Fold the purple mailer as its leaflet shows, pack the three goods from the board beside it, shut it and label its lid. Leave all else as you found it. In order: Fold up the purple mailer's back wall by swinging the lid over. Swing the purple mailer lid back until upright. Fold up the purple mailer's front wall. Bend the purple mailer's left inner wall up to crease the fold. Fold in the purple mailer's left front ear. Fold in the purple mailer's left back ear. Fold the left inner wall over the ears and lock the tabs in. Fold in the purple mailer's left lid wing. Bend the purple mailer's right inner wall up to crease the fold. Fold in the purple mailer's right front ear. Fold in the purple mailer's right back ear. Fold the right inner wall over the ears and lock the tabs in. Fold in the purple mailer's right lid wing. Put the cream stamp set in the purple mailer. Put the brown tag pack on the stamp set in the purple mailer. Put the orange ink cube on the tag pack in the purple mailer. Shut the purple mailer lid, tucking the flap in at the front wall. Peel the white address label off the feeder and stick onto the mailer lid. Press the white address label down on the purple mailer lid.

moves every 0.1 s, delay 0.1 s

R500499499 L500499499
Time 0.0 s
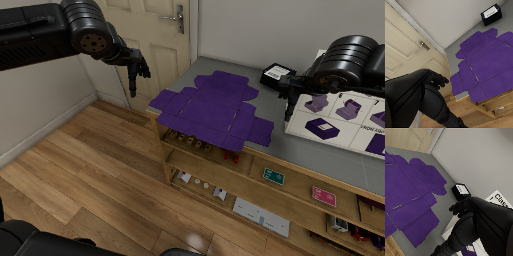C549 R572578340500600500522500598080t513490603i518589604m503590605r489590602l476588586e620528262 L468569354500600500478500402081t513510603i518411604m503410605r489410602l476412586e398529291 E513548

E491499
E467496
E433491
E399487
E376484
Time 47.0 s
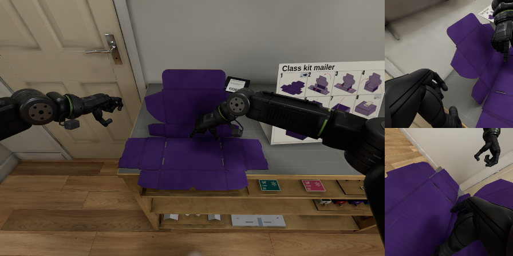C546 R516614348501599513400500510060t513489603i513589604m505536562r492533556l482532550e595561295 L444591351528593523452534420021t513484590i514437591m505464563r492467556l482467550e380551259 E506546

L501499498
hold
hold
B496499505
B487498518
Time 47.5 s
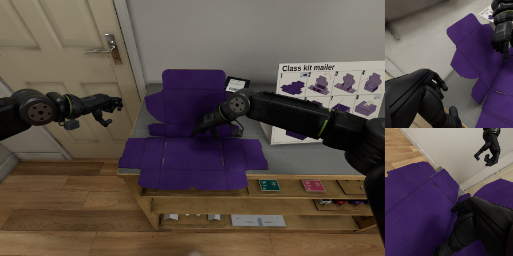C546 R516614348501599513400500510060t513489603i513589604m505536562r492533556l482532550e596561295 L444591350528593523452534420021t513484590i514437591m505464563r492467556l482467550e380551259 E506546

B476496532
B472495537
B478496529
hold
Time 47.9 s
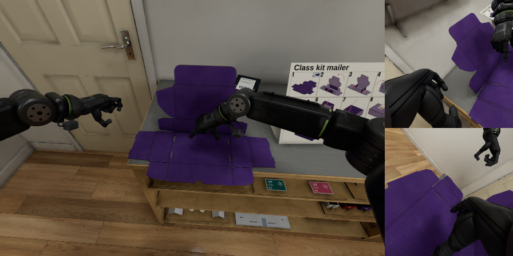C546 R516614347501599513400500509060t513489603i513589604m505536562r492533556l482532550e596561294 L444591350528593523452534420021t513484590i514437591m505464563r492467556l482467550e380551258 E506546

hold
hold
hold
hold
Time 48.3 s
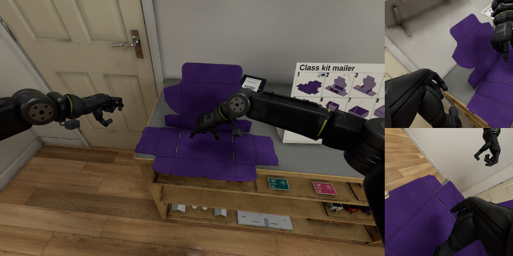C546 R516615348501599513400500510060t513489603i513589604m505536562r492533556l482532550e595561294 L444591351528593523452534419021t513484590i514437591m505464563r492467556l482467550e380551259 E506546

hold
hold
hold
R509507506500502500500 L513508496502505500500
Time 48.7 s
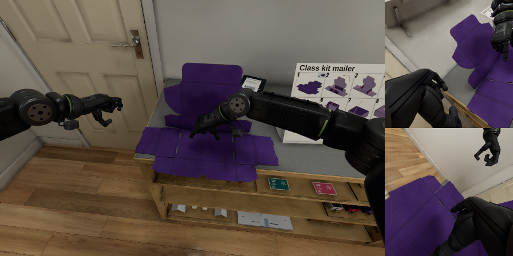C546 R517614348501599514400500510060t513489603i513589604m505536562r492533556l482532550e596561295 L444591350528593523452535420021t513484590i514437591m505464563r492467556l482467550e380551260 E506546

R518513510500504500500 L525515488504511499500
R525519514500505500500 L540523480505516498500
R526522515500505500500 L549527476506518498500
R524526515501505500500 L554529474506517498500
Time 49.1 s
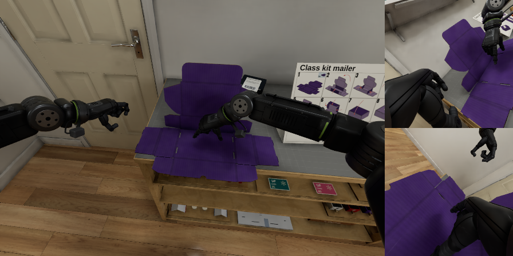C546 R521618351502599513401500513060t513489603i513589604m505536562r492533556l482532550e597563294 L450595347531592523444537426021t513484590i514437591m505464563r492467556l482467550e381551261 E506546

R521528513501505500500 L555529471505515499500
R516529509 L555526469504513499500
R510526505500502500500 L556523467503510499500
R505518502 L556522465503508499500
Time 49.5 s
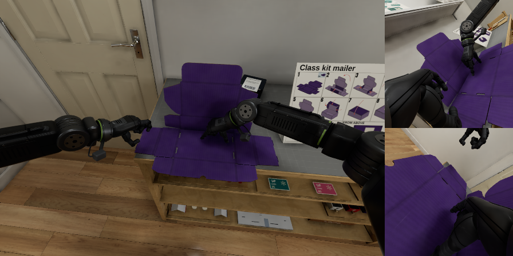C546 R528627356502599513402500518060t513489603i513589604m505536562r492533556l482532550e597569292 L468605339536590523432542440021t513484590i514437591m505464563r492467556l482467550e383553268 E506546

R504513500500501499500 L556521465503505500500
L556522467503503500500
L556523469503502500500
L555526469
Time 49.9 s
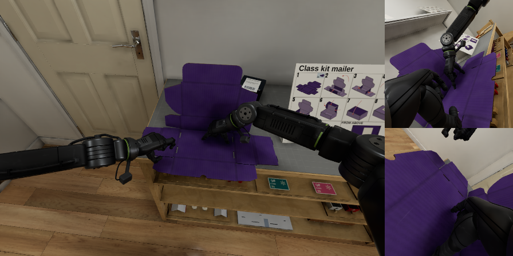C546 R529629358503599514402500519061t511489603i512590604m505536562r492533556l482532550e597570294 L485612329538590523428544446021t513484590i514437591m505464563r492467556l482467550e389566277 E506546

Rt502501500 L552529471502501500500
L545534477501501500500
L536537485501501500500
L526536495e523531503
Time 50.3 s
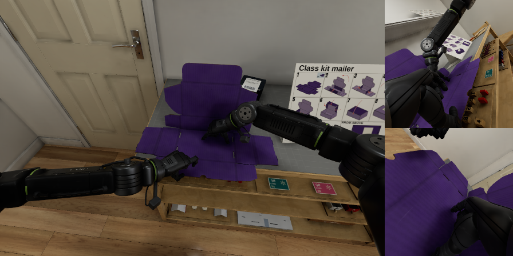C546 R529629358503599514402500520061t512489603i513590603m505536562r492533556l482532550e597570294 L505622318538589525427545449021t513484590i514437591m505464563r492467556l482467550e398583282 E506546

Ri499497501 L518532502e518522503
L511521505
L506511505
Ri499496501 L503503507
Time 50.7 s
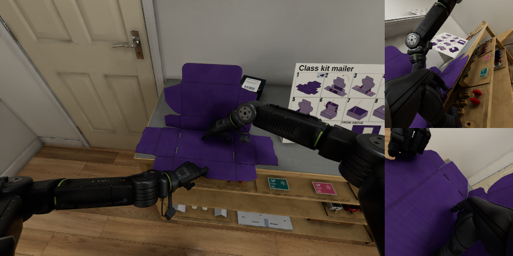C546 R529629358503599514402501519061t512489603i513591603m505536562r492533556l482532550e596570294 L512633317539589525427546450021t513484590i514437591m505464563r492467556l482467550e405592283 E506546

L502500512
L502499516
Ri499495502 L502498518
Rt503502500 L501491515499498501500
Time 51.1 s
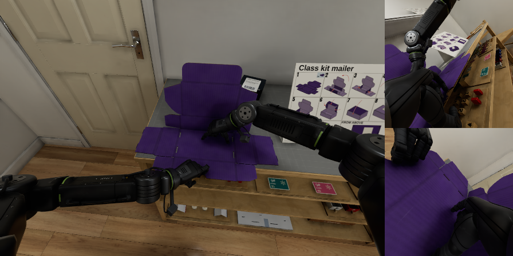C546 R529629358503599514402501519062t512489603i513591603m505536562r492533556l482532550e596570294 L513633320539589525427546450021t513484590i514437591m505464563r492467556l482467550e406592285 E506546

Ri500494502 L499481512498496502500
Ri499494502 L497473510497494504500
Rt503504501 L495468511497493505500
Rt504505501i499493502 L494469517496492506500
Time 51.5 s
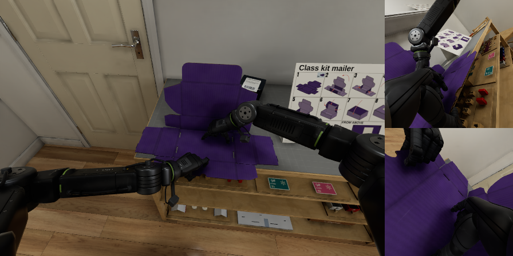C546 R529629358503599514402501519062t512489602i513591603m505536562r492533556l482532550e596570294 L512629324536590525428544446022t514485591i514437591m505464563r492467556l482467550e407588288 E506546

Rt504504501 L493472524495491507500
Rt503504501i501493503 L492478530495491507500
Ri502492503 L491482533495491507500
L489488535494492506500t497498498e505477515
